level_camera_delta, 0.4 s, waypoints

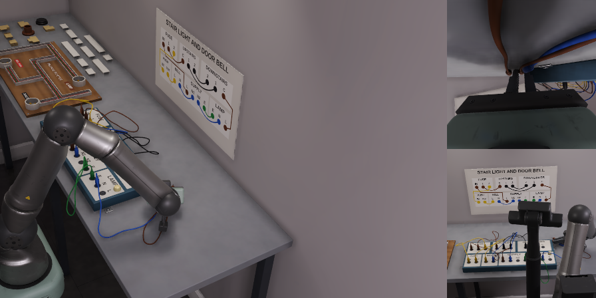R -93 1152 1320, -10 53 84, -99 0 -12, 11. Base. Camera 1168, 5 59 80, 100 -9 0

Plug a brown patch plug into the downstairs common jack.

R497459503469463491489 B500500500
